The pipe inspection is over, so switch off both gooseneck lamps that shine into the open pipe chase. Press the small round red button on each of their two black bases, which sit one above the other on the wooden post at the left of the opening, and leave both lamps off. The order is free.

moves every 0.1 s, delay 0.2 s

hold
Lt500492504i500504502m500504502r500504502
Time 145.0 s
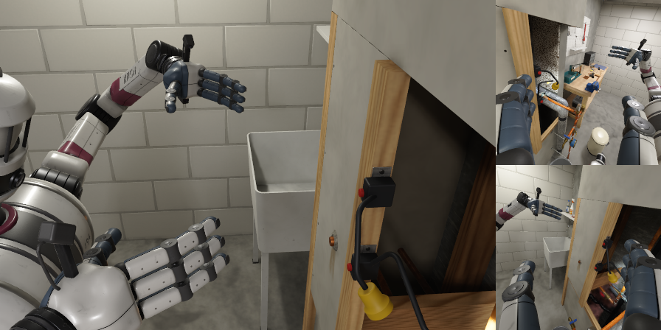C530 R476581345542507590588474461126t500425645i523574647m500574647r477574647e416624239 L480581452549512413413493451126t500576645i523426647m500426647r477426647e396623530

Lt500462511i500514506m500514506r500514506
Lt500429507i500537510m500537510r500537510
Lt500404490i500558507m500558507r500558507
Lt500413476i500546504m500546504r500546504
hold
Lt500475486
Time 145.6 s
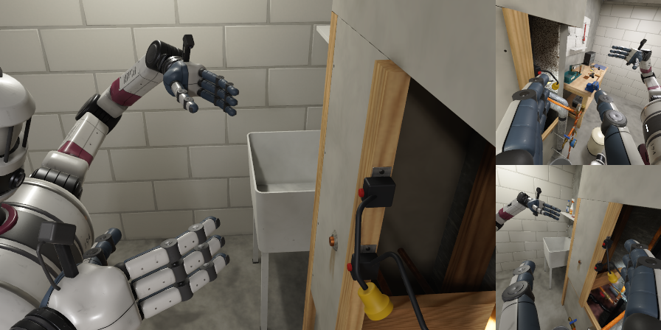C530 R476581345542507590588474461126t500425645i523574647m500574647r477574647e416624239 L480581452549512413413493451020t500505653i523468657m500468657r477468657e396623530

Lt500491494i500509498m500517498r500509498
Lt500496496i500511491m500526489r500511491
Lt500509499i500509474m500524473r500509474
Lt500517500i500499458m500519457r500499458
Li500495465m500514460r500495465
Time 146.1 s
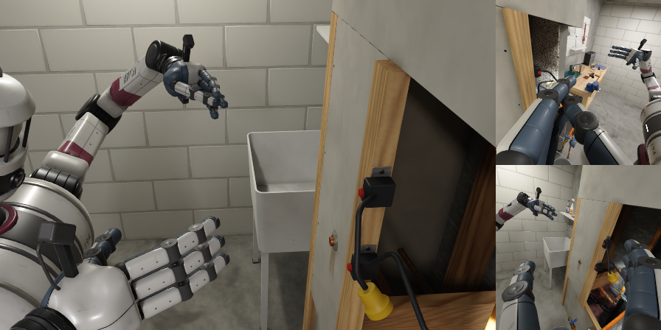C530 R476581345542507590588474461126t500425645i523574647m500574647r477574647e416624239 L480581452549512413413493451000t500483645i523494651m500474655r477494651e396623530

Lt500515503i500492481m500514468r500492481
Lt500509501i500494495m500503486r500494495
Li500496497m500498497r500496497
Lt500503499i500497496m500500496r500497496
L503502497501498501500i500499497m500501496r500499497
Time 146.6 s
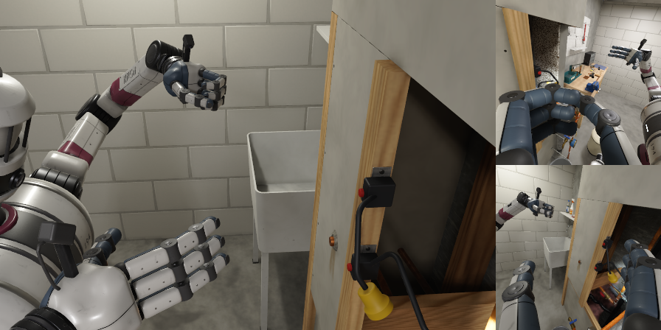C530 R476581345542507590588474461126t500425645i523574647m500574647r477574647e416624239 L480581452549512413413493451000t500498644i523491612m500487613r477491612e396623530

L509504493501496502500t500501501m500501496
L517508486503491503500m500501498
L526512480505487505500t500500501
L531514476505484506500t500499501m500501499e516475495
L532515474505483506500e520472493
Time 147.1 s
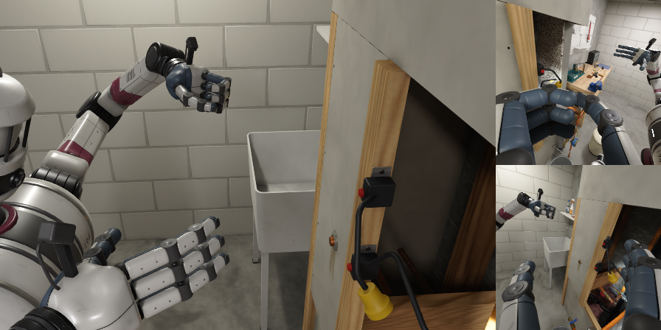C530 R476581345542507590588474461126t500425645i523574647m500574647r477574647e416624239 L486584448556516418419491443000t500501644i523489609m500488609r477489609e398618529

L532515473506483506500e523466490
L533515474506483506500
L533515474505482506500
L533514473505482505500
L533515473506482505500
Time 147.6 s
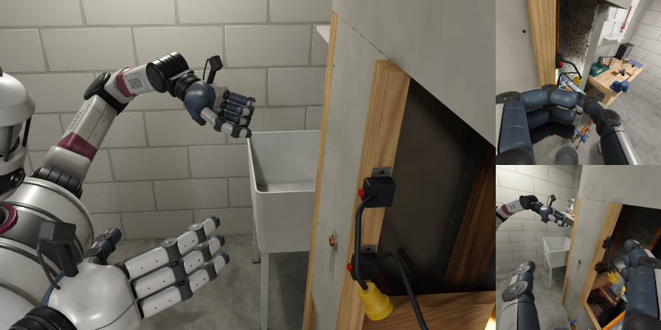C530 R476581345542507590588474461126t500425645i523574647m500574647r477574647e416624239 L503592435574531440440490421000t500500645i523489609m500488608r477489609e410599523

L534516474506482506500
L534515474506482506500e534456455
L534515474505483506500
L534515474505483506500
L533515475506483506500
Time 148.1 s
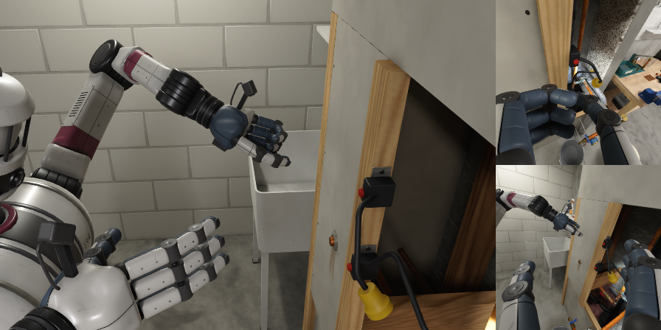C530 R476581345542507590588474461126t500425645i523574647m500574647r477574647e416624239 L520600422584544468467494406000t500500645i523489609m500488608r477489609e426575502

L526512479505486505500
L518509485503490503500
L510504493501494501500
L504502498
hold
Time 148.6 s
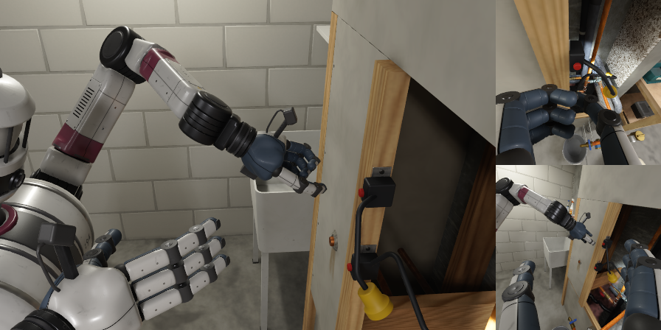C530 R476581345542507590588474461126t500425645i523574647m500574647r477574647e416624239 L534606412585553492490500400000t500500645i523489609m500488608r477489609e438566480

hold
hold
L504500500
L509501499
L517502499501500501500
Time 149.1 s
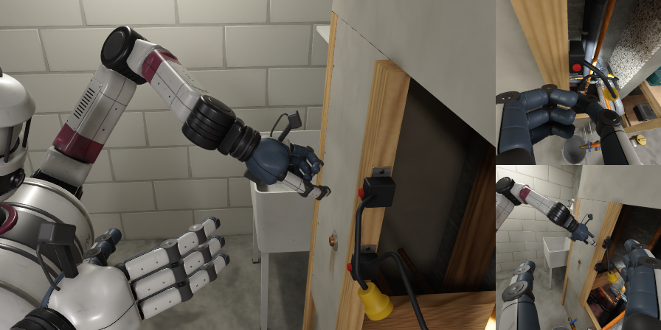C530 R476581345542507590588474461126t500425645i523574647m500574647r477574647e416624239 L535606412585553493492500400000t500500645i523489609m500488608r477489609e439566480

L522502499
L520501499
L515501500e510506497
L511500501
L509500501
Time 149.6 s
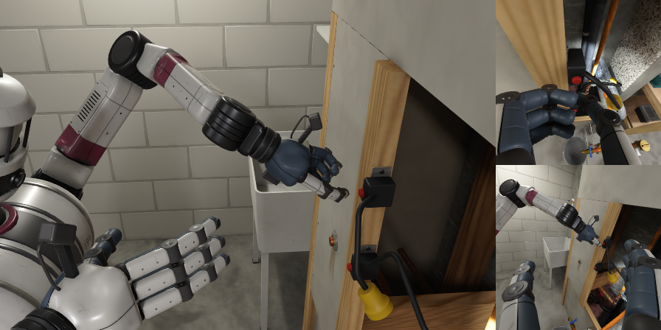C530 R476581345542507590588474461126t500425645i523574647m500574647r477574647e416624239 L544607411584554493492500400000t500500645i523489609m500488608r477489609e444568476

L508499500
L508500500
L508500501
L508500501
L502500501
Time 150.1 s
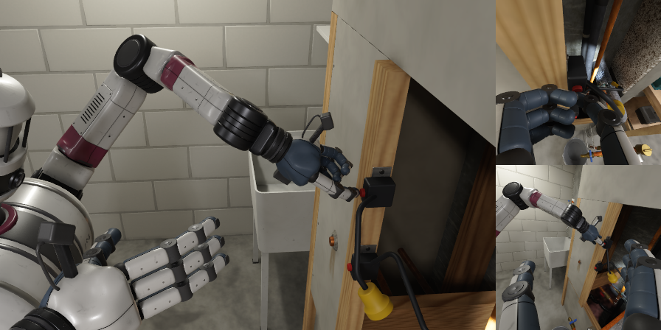C530 R475581345542507590588474461126t500425645i523574647m500574647r477574647e416624239 L547607411584554493491500400000t500499645i523489609m500488608r477489609e446569475

L493501501
L479508500500500500500
L468518499500500501500t500501501e489497511
L471530497500500502500e506515518
L481542497e533549530
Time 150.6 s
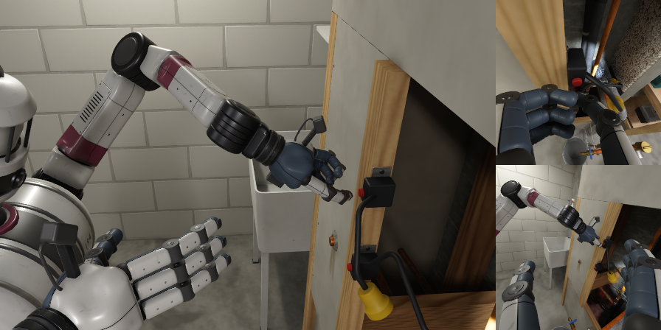C530 R476581345542507590588474461126t500425645i523574647m500574647r477574647e416624239 L540611411584554493491500400000t500500645i523489609m500488608r477489609e443568477

L492549500500500502500e546572532
L498550503t500500499e541575524
L502550502500500501500e531566513
L505550500500500501500e523556506
L513547500e517542500
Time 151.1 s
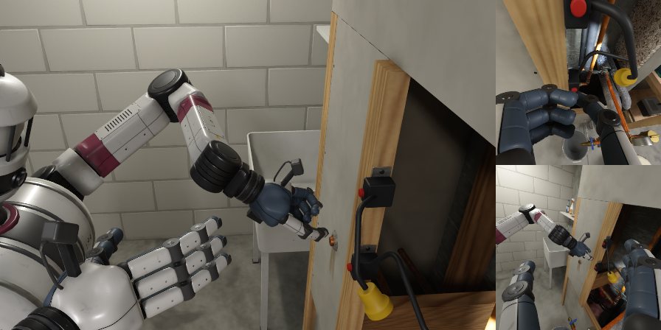C530 R476581345542507590588474461126t500425645i523574647m500574647r477574647e416624239 L535634411582556493491500400000t500500645i523489609m500488608r477489609e460598490

L519541501500500501500e512530498
L519527502
L516514501
L513504501500500500500
L511502501
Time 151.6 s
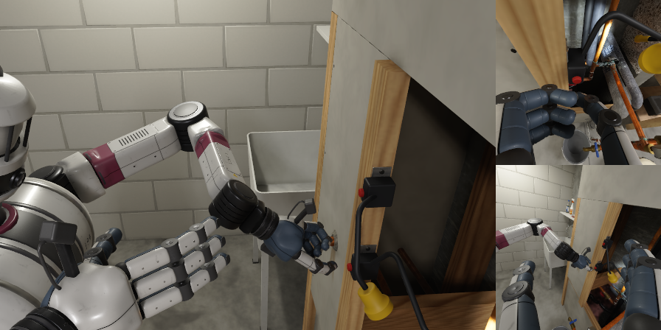C530 R476581345542507590588474461126t500425645i523574647m500574647r477574647e416624239 L543652411582557493491500400000t500500645i523489609m500488608r477489609e466613489

L509500501
L508500501
L508500500
L508500500
L502499501t500500501
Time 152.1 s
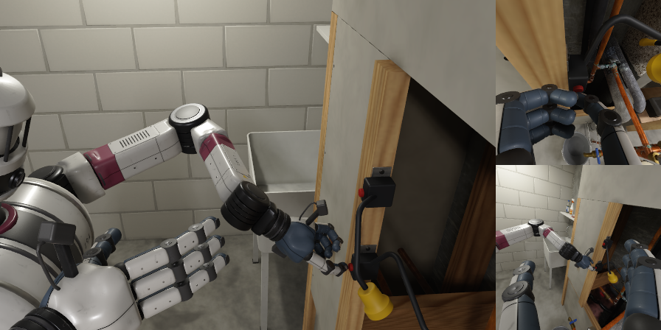C530 R475581345542507590588474461126t500425645i523574647m500574647r477574647e416624239 L548652411581558493491500400000t500500644i523489609m500488608r477489609e467613487

L494499501
L479496500t500501502
L464491499e493500511
L457482500t500500501e492501512
L459475501t500500499e492499511
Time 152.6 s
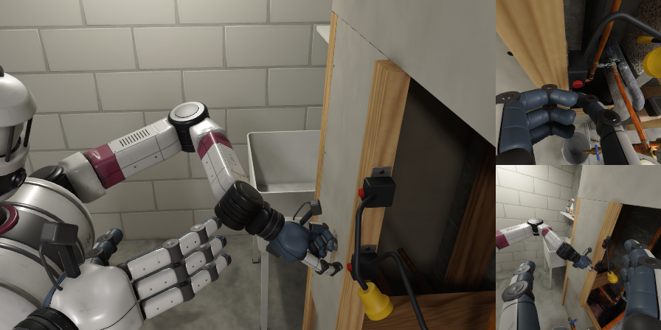C530 R476581345542507590588474461126t500425645i523574647m500574647r477574647e416624239 L540650411582557493491500400000t500500646i523489609m500488608r477489609e465612490

L465471502e492493509
L470472503e492490507
L478477503e493489504
L486485502e495492503
L494493501e498496500
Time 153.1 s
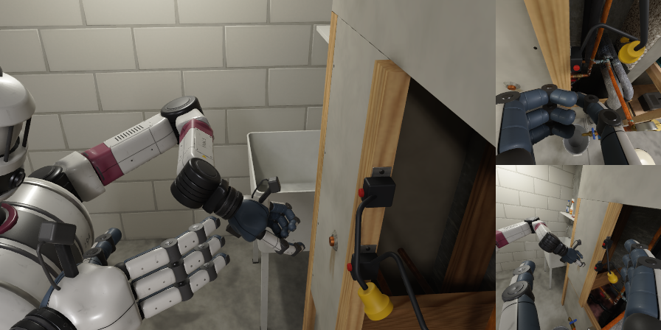C530 R476581345542507590588474461126t500425645i523574647m500574647r477574647e416624239 L523638412582557493491500400000t500500645i523489609m500488608r477489609e461609495

L499498500
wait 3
L500500500t500502501i500499502m500500503r500499502
Lt500519507i500492519m500493520r500492519
Lt500542508i500469536m500470536r500469536
Lt500557504i500446534m500447534r500446534
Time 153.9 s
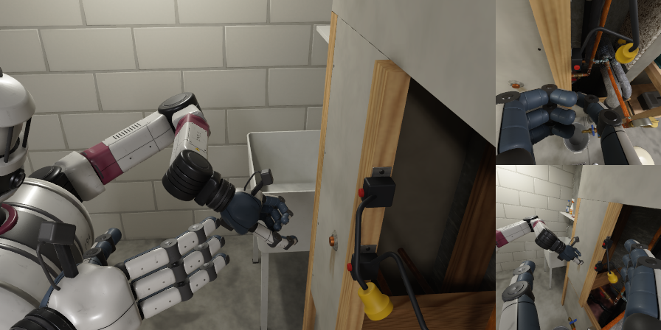C530 R476581345542507590588474461126t500425645i523574647m500574647r477574647e416624239 L521636413582558493491500400000t500501645i523489610m500488610r477489610e461608495

Lt500555497i500450519m500450519r500450519
Lt500539494
Lt500526492
Li500493499m500492499r500493499
Lm500495499
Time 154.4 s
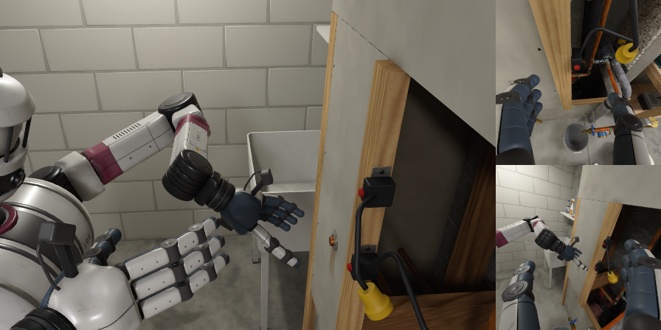C530 R476581345542507590588474461126t500425645i523574647m500574647r477574647e416624239 L521636413582557493491500400116t500566649i523432648m500432648r477432648e461608495

Li500496499r500496499
hold
hold
hold
hold
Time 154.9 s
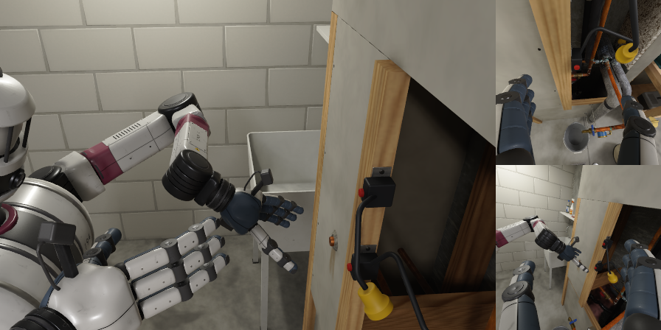C530 R476581345542507590588474461126t500425645i523574647m500574647r477574647e416624239 L521636413582557493491500400126t500575645i523426647m500426647r477426647e461608495

hold
hold
hold
hold
hold
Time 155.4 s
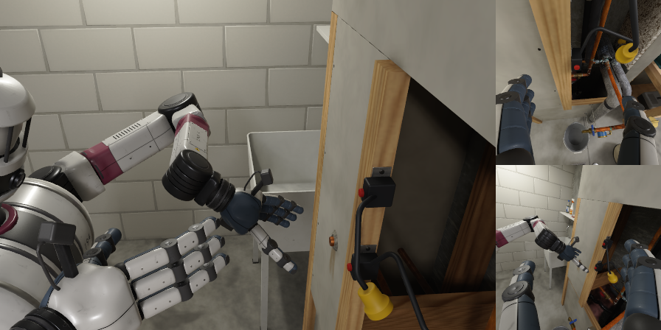C530 R476581345542507590588474461126t500425645i523574647m500574647r477574647e416624239 L521636413582557493491500400126t500576645i523426647m500426647r477426647e461608495

hold
hold
hold
hold
hold
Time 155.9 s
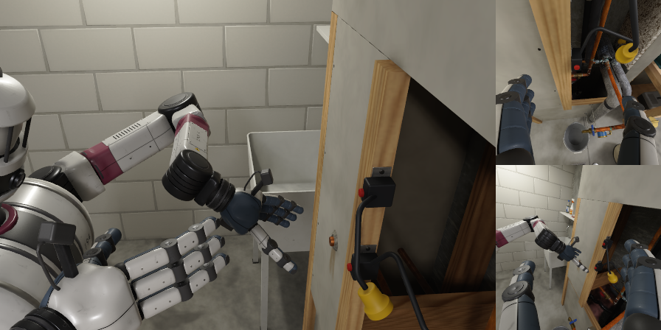C530 R476581345542507590588474461126t500425645i523574647m500574647r477574647e416624239 L521636413582557493491500400126t500576645i523426647m500426647r477426647e461608495

done
